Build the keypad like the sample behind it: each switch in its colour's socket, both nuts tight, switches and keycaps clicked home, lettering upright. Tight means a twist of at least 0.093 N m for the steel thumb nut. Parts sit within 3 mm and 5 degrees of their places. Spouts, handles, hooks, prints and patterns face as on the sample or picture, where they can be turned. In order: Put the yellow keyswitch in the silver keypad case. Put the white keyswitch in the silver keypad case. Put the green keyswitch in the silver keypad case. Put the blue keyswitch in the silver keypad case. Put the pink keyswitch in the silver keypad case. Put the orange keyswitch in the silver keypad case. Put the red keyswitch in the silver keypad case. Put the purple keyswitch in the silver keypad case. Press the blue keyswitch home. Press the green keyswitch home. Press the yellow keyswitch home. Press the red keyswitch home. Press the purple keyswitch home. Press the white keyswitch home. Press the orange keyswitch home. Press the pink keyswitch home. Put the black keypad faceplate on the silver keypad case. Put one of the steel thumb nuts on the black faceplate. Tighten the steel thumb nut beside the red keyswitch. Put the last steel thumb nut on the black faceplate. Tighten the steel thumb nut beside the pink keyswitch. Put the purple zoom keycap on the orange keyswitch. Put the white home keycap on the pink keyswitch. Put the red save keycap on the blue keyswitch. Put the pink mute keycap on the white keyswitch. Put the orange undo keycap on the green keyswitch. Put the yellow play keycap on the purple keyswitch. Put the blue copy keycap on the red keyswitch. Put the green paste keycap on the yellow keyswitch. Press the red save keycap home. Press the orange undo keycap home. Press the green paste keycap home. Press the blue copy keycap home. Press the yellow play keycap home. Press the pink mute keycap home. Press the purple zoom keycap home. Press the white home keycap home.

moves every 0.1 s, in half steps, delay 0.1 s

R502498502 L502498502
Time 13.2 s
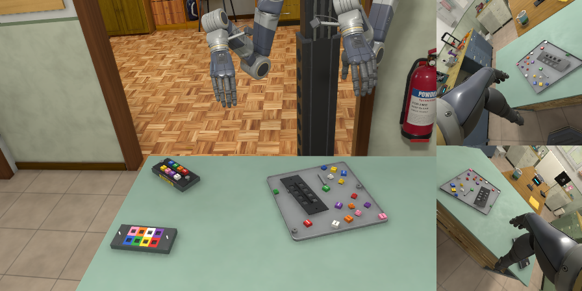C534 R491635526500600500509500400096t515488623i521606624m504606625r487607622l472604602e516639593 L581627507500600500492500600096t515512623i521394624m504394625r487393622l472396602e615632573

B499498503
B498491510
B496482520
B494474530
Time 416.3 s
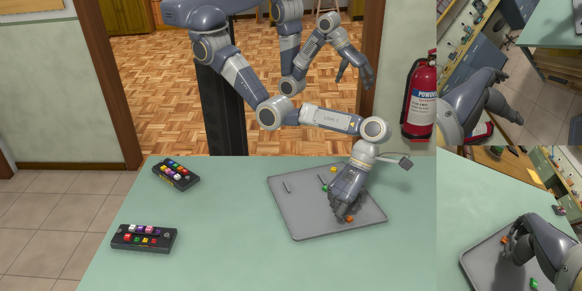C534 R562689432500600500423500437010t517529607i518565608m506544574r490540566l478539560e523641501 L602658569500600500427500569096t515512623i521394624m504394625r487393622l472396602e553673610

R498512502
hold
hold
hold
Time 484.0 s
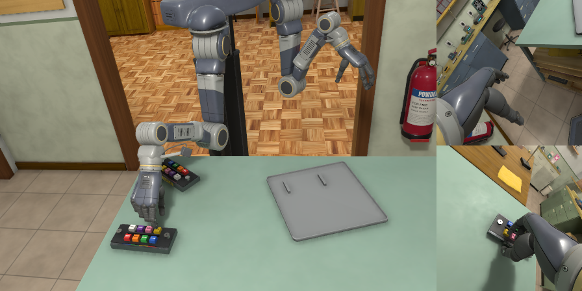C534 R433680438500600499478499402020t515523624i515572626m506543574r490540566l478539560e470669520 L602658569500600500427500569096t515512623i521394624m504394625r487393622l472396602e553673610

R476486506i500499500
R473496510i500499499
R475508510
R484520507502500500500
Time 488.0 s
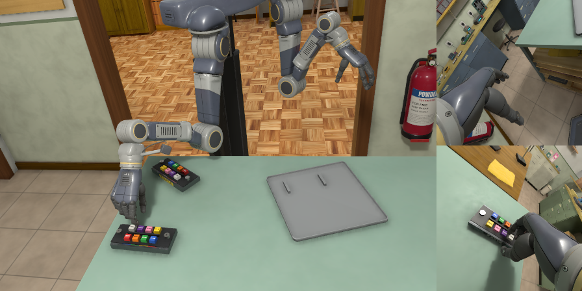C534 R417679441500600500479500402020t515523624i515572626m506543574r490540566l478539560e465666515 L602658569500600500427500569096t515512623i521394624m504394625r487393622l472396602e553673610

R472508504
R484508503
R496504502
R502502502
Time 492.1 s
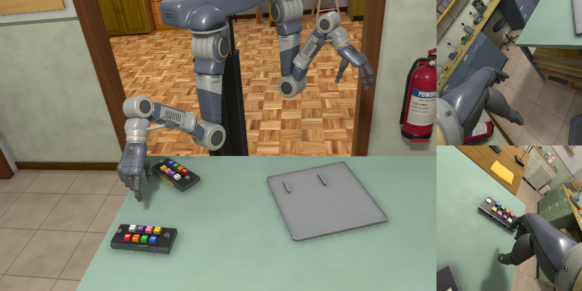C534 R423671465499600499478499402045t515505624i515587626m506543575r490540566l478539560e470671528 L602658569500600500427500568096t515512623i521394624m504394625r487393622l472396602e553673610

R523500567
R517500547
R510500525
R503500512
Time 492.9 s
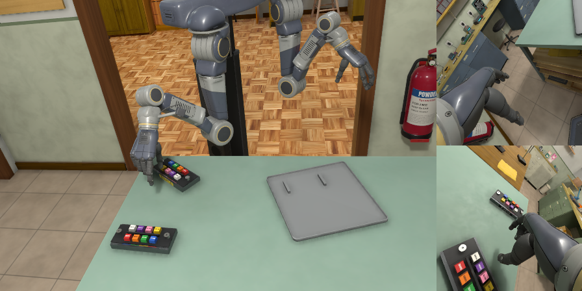C534 R428671478500600500479500402045t515505624i515587626m506543575r490540566l478539560e475673535 L602658569500600500427500569096t515512623i521394624m504394625r487393622l472396602e553673610

hold
hold
hold
hold
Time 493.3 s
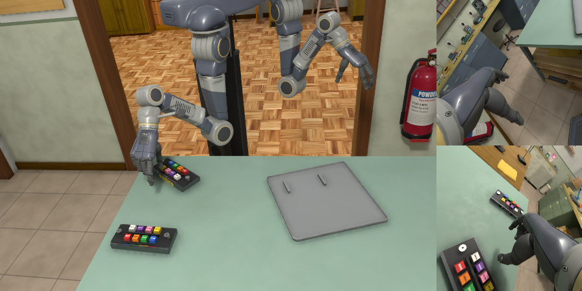C534 R428671478500600500479500402045t515505624i515587626m506543575r490540566l478539560e475673535 L602658569500600500427500569096t515512623i521394624m504394625r487393622l472396602e553673610

hold
hold
hold
hold
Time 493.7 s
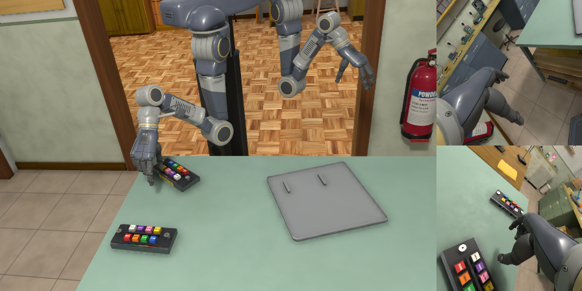C534 R428671478500600500479500402045t515505624i515587626m506543575r490540566l478539560e475673535 L602658569500600500427500569096t515512623i521394624m504394625r487393622l472396602e553673610

done
